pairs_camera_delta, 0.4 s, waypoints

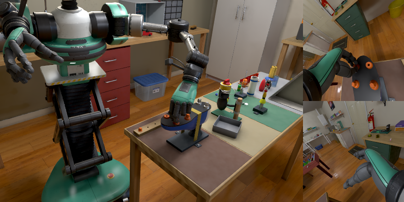R -264 -90 583, 78 63 4, -26 38 -89, 96, tips 15 -12 123, 21 106 124, 4 106 125, -13 107 122, -28 104 102. L 91 60 857, -5 88 47, 47 -40 79, 6, tips 16 -37 124, 24 -56 124, 6 -59 125, -9 -40 58, -21 -40 52. Base. Camera 614, 5 -88 -46

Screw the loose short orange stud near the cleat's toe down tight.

R: position x=+0 y=+0 z=+0 | L: position x=+0 y=+1 z=-1 rotation rx=-2.9 ry=+42.4 rz=+22.7 grip=-6 thumb thumb_x=+1 thumb_y=-15 thumb_z=-5 index index_x=-1 index_y=+5 index_z=-2 middle middle_x=+0 middle_y=+8 middle_z=-3 ring ring_x=-1 ring_y=-1 ring_z=-1 little little_x=+0 little_y=-1 little_z=-1 | base forward=+0 left=+0 turn_left=+0.0
